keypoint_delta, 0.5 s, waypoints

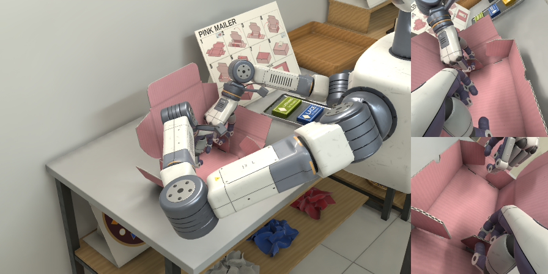R 50 928 1408, 5 100 1, -71 5 -71, 0, tips 16 37 105, 19 51 108, 6 46 61, -10 42 56, -21 42 50. L -7 880 1252, 5 100 3, -36 4 -93, 26, tips 16 -17 108, 16 -73 108, 6 -44 74, -10 -41 66, -22 -39 59. Base. Camera 967, 0 54 84, 100 0 0

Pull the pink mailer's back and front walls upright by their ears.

R484517511543492477537494470t504521487i504481486m500499502r499499501l500500501 L462495425580489543572471523t501494499i500506500m500500500r500500500l501500500 B500500500
